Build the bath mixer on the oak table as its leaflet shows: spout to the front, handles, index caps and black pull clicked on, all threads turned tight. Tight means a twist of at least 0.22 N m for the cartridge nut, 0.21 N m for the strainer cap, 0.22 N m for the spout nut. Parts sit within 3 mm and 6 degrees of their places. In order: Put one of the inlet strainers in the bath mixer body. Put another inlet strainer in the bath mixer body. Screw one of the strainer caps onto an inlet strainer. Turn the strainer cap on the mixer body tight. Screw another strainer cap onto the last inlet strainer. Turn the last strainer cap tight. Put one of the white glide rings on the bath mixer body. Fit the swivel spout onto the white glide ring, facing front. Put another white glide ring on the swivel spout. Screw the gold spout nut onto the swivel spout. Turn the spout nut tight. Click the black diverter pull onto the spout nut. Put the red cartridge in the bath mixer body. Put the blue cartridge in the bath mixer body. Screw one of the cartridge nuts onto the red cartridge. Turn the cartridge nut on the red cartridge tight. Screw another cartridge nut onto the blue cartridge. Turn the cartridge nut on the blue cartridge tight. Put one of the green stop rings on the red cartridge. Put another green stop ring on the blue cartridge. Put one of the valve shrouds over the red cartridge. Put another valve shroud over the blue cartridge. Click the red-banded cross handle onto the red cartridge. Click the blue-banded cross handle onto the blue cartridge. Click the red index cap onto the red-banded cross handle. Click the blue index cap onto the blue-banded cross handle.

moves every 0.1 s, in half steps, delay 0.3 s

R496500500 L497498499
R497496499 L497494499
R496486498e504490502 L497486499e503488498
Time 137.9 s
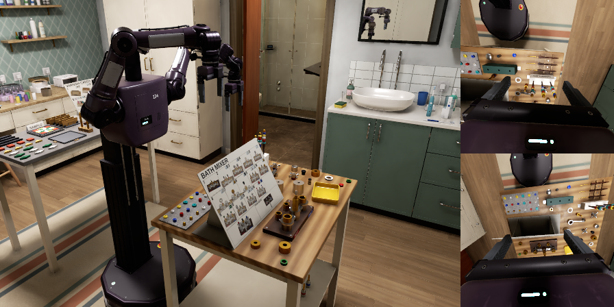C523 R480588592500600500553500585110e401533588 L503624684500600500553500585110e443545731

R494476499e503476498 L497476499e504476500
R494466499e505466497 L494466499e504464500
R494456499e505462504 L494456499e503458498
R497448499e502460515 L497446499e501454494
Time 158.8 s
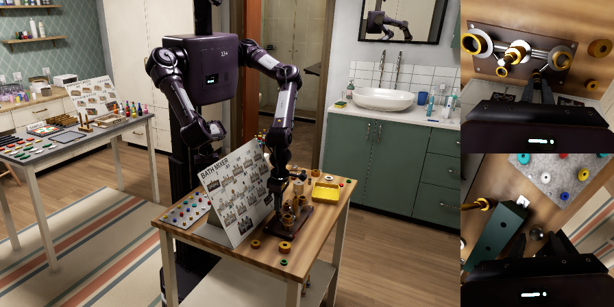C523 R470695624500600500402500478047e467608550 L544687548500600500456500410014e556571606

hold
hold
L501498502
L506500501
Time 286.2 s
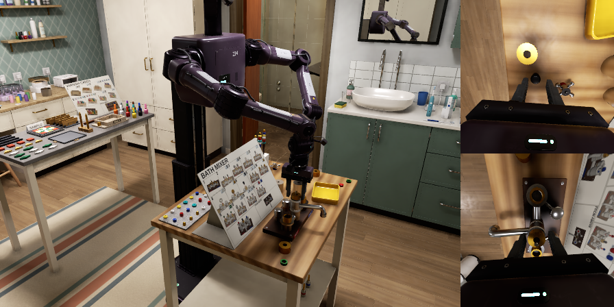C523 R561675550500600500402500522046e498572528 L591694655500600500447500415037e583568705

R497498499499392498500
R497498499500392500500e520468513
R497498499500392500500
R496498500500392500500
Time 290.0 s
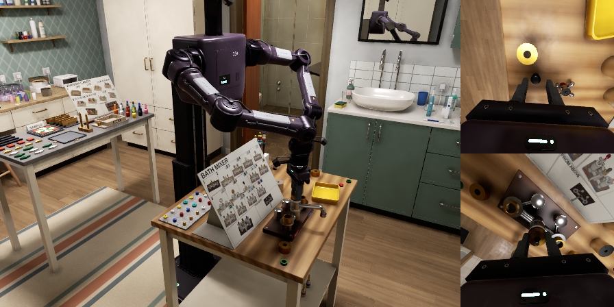C523 R561675550500600500497500600032e493584529 L591694655500600500447500415037e583568705

R493498500500508500500
R493498500500466500500
R496498500500430500500e514478500
R498498501500404500500
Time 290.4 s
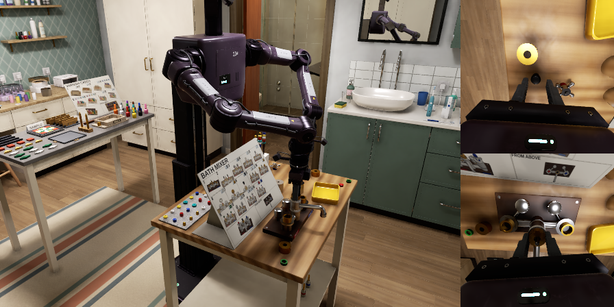C523 R561675550500600500536500593044e493585529 L591694655500600500447500415037e583568705

R501498502500392500500
R498500501500390500500
R496498500500392500500
R496496500499392498500e516470499
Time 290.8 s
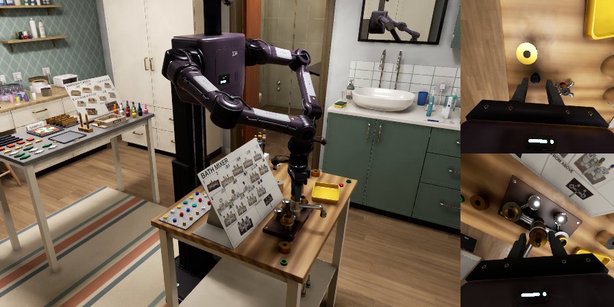C523 R561675550500600500470500595046e495580528 L591694655500600500447500415037e583568704

R496498500500392500500
R498498501500392500500
R498498501500392500500
R497498499500392500500e519468507
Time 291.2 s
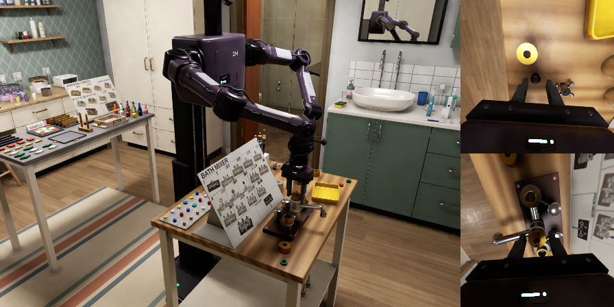C523 R561675550500600500409500542046e498574528 L590694655500600500447500415037e583568705

R497498499500392500500
R496498500500392500500
R496498500500392500500
R497498499502392499500
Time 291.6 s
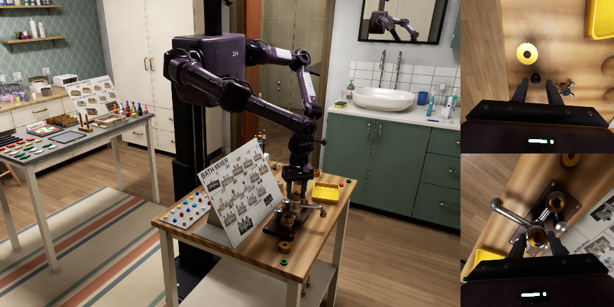C523 R561675550500600500408500461046e501567529 L591694655500600500447500415037e583568705

R497498499502392499500e518466514
R497498499500392500500
R497498499499392498500e515484512
R497498499500398500482e502504503
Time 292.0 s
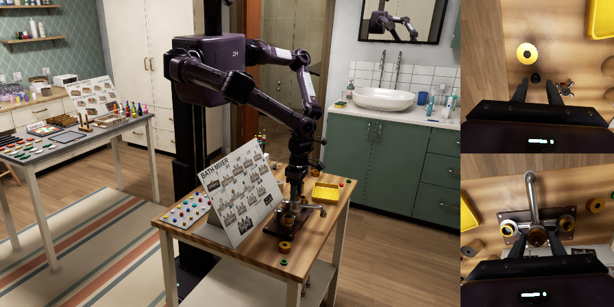C523 R561675550500600500468500405046e504560530 L591694655500600500447500415037e583568705

R494498499500420500500
R496500500500446500500e503502505
R498498501500472500500
hold
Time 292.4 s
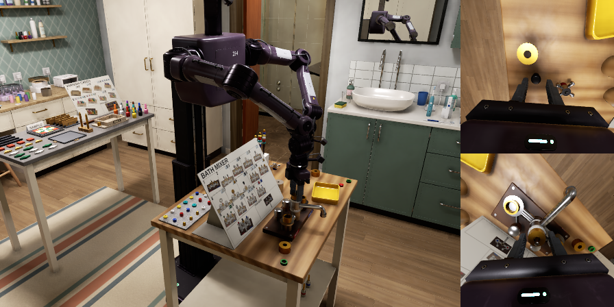C523 R561675550500600500540500408046e505558532 L591694655500600500447500415037e583568704

R497498499
hold
R497498499500500500494
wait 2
R497498499500520500500
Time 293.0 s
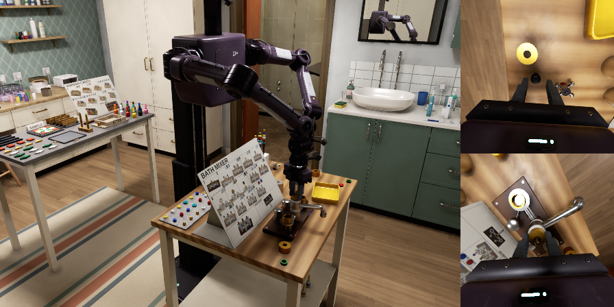C523 R561675550500600500551500414033e505558532 L591694655500600500447500415037e584568704

R497498499500544500500
R497498499500572500500
R497498499499596498500
R497498499499606498500
R496500498500608500500
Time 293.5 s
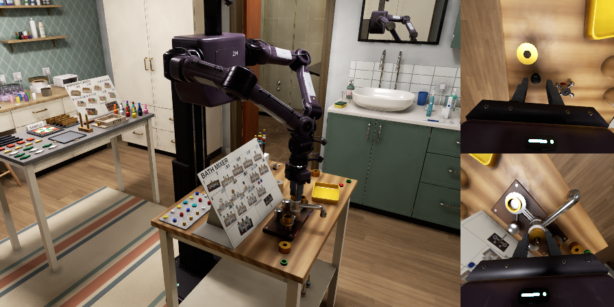C523 R561675550499600500521500402033e504561531 L591694655500600500447500415037e584568704

R496500498499610498500
R496500498499608498500
R496500498500608500500
R496500498502608499500
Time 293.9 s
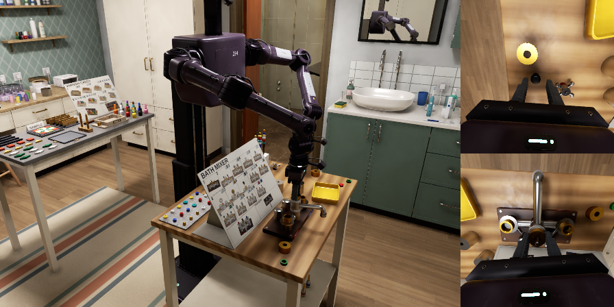C523 R561675550500600500442500418032e500568528 L591694655500600500447500415037e583568704

R496500498499608498500e491524501
R496500498499610498500
R496500498500610500500
R496500498500608500500
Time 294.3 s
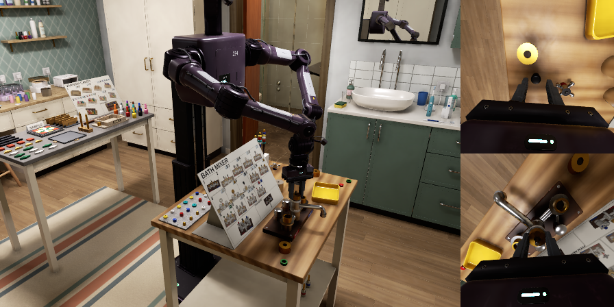C523 R561675550500600500401500487032e497575528 L591694655500600500447500415037e583568705

R493500497499608498500
R493500497499608498500
R493500497500608500500
R493500497500608500500e498516508
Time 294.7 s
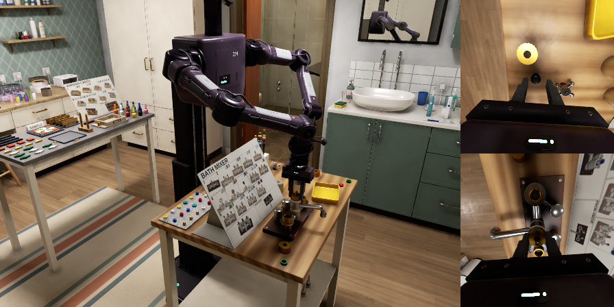C523 R561675550500600500425500566032e495581528 L591694655500600500447500415037e583568705

R493500497500608500500e503502505
R494500499500604500514
R494500499500582500500e505498504
R494500499500550500500
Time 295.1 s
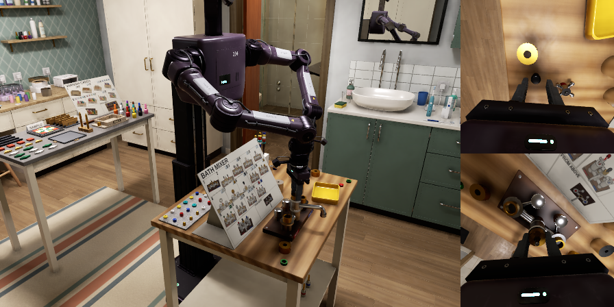C523 R561675550500600500487500599032e493585529 L591694655500600500447500415037e583568705

R494500499500508500500
R497498502500468500500
R498496501500430500500e511478498
R499498503500402500500
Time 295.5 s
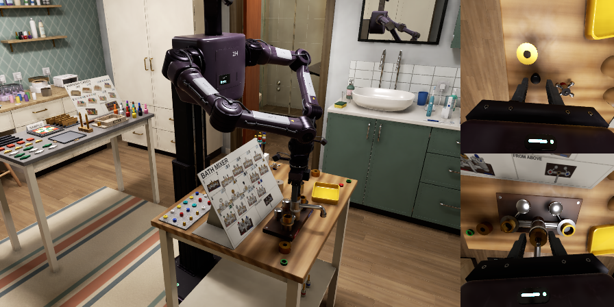C523 R561675549500600500536500593046e493585529 L590694655500600500447500415037e584568704

R498498501500392500500
R497498502502392499500
R496498500502392499500e512468497
R496498498500392500500
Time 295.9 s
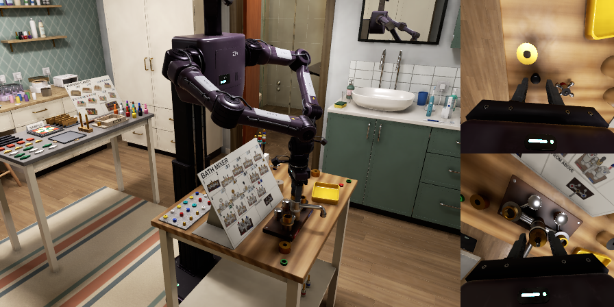C523 R561675550500600500470500595046e495580528 L591694655500600500447500415037e583568704

R497498499500392500500
R497498502500392500500
R497498499499392498500
R497498499499392498500
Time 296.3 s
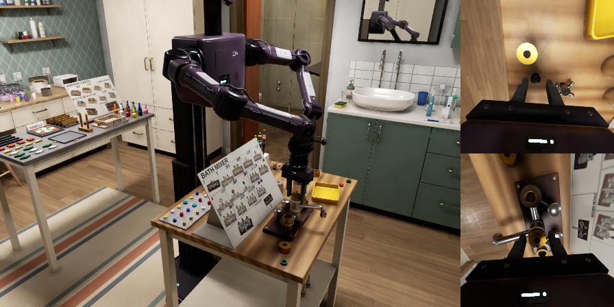C523 R561675550500600500409500542046e498574528 L591694655500600500447500415037e583568704

R497498499500392500500
R496498500500392500500
R496498500500392500500
R497498499500392500500
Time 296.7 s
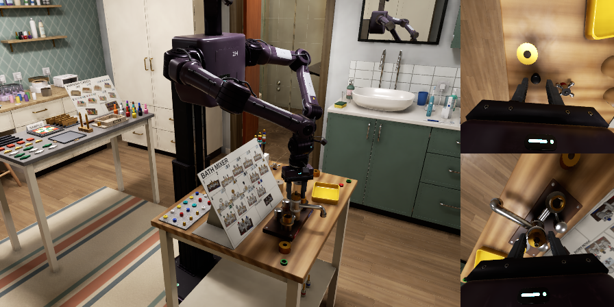C523 R561675550500600500408500461046e500568528 L591694655500600500447500415037e583568704

R498498501500392500500
R498498501500392500500
R497498499500392500500
R497498499500396500482e508490509
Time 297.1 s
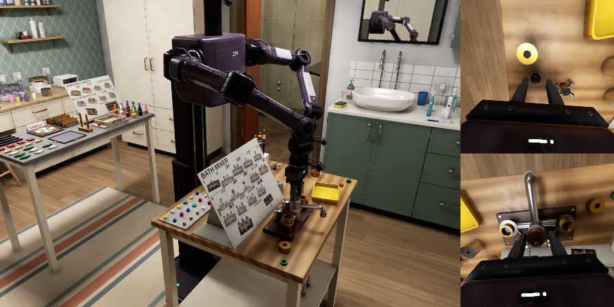C523 R561675550500600500467500406046e503561530 L591694655500600500447500415037e583568704

R496498500500418500500
R494500499500448500500e497510499
R497498499500474500500
hold
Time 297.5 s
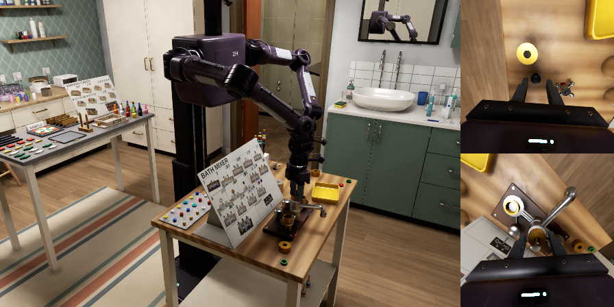C523 R561675550500600499540500409041e505558532 L591694655500600500447500415037e583568705

hold
R497500499500500500495
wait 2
R497500499500520500500
R497500499502544499500
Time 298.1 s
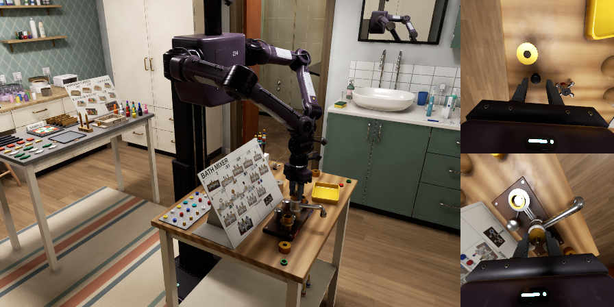C523 R561675550500600500551500414032e505559532 L591694655500600500447500415037e584568704

R497500499502572499500
R497500499500596500500
R497500499500606500500
R497500499502610499500
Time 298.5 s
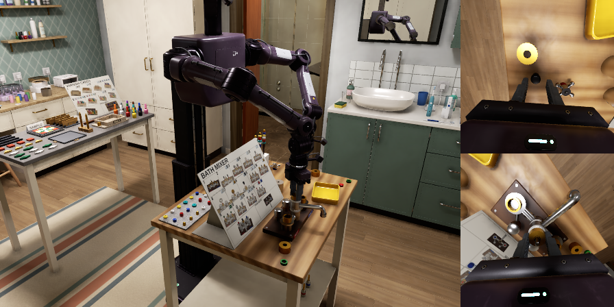C523 R561675550500600500521500402032e503562530 L591694655500600500447500415037e584568704

R496500498499610498500
R496500498499610498500
R496500498500610500500
R496500498500608500500
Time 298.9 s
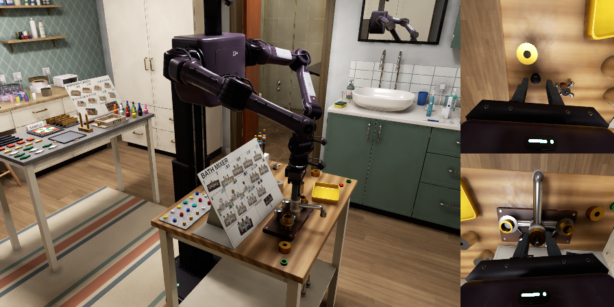C523 R561675550500600500443500418032e500569528 L591694655500600500447500415037e584568704

R496500498499608498500e492524503
R495500496499608498500
R495500496499608498500
R495500496499610498500
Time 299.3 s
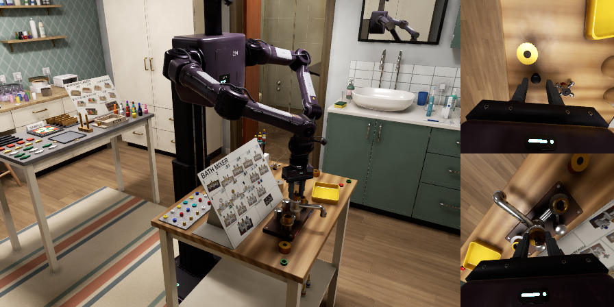C523 R561675550500600500401500488032e497576528 L591694655500600500447500415037e583568704

R495500496499608498500
R493500497499608498500
R493500497500608500500
R493500497500608500500e497514507
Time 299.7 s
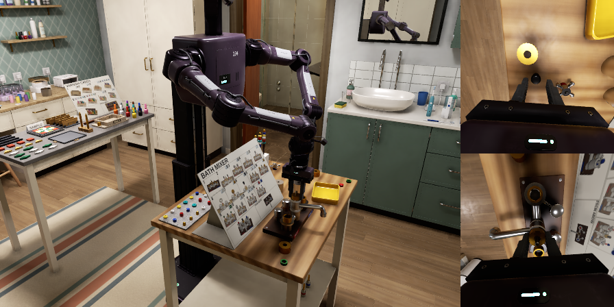C523 R561675550500600500424500565032e495582529 L591694655500600500447500415037e583568704

R493500497500610500500e502502503
R492500498500604500514
R492500498500580500500e504500502
R492500498500550500500
